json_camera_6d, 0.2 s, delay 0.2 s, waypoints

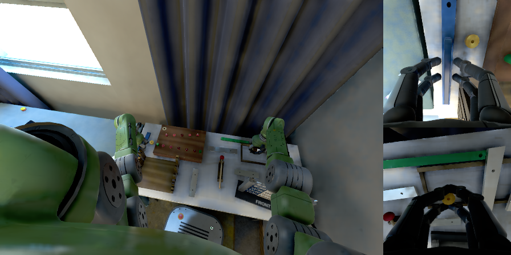R 370 131 907, 0 54 84, 97 21 -13, 0, tips 20 2 143, 18 8 148, -18 4 145, -18 -2 144. L -314 114 941, 0 54 84, 97 20 -13, 23, tips 19 19 147, 18 -19 147, -18 -19 147, -18 19 147. Base. Camera 893, 0 -54 -84
{"right": {"position": [0.370, 0.131, 0.907], "rotation": [0.245, -0.815, 0.525, 0.970, 0.206, -0.133], "gripper": 0.000, "thumb": [0.020, 0.002, 0.143], "index": [0.018, 0.008, 0.148], "middle": [-0.018, 0.004, 0.145], "ring": [-0.018, -0.002, 0.144]}, "left": {"position": [-0.314, 0.114, 0.941], "rotation": [0.236, -0.816, 0.528, 0.972, 0.198, -0.129], "gripper": 0.023, "thumb": [0.019, 0.019, 0.147], "index": [0.018, -0.019, 0.147], "middle": [-0.018, -0.019, 0.147], "ring": [-0.018, 0.019, 0.147]}, "base": [0.000, 0.000, 0.000]}

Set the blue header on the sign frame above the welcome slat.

{"right": {"position": [0.370, 0.131, 0.908], "rotation": [0.246, -0.812, 0.529, 0.969, 0.207, -0.134], "gripper": 0.000, "thumb": [0.019, 0.029, 0.122], "index": [0.018, -0.042, 0.104], "middle": [-0.018, -0.038, 0.108], "ring": [-0.018, 0.038, 0.109]}, "left": {"position": [-0.314, 0.114, 0.941], "rotation": [0.236, -0.816, 0.527, 0.972, 0.198, -0.128], "gripper": 0.011, "thumb": [0.019, 0.013, 0.147], "index": [0.018, -0.013, 0.147], "middle": [-0.018, -0.013, 0.147], "ring": [-0.018, 0.012, 0.147]}, "base": [0.000, 0.000, 0.000]}
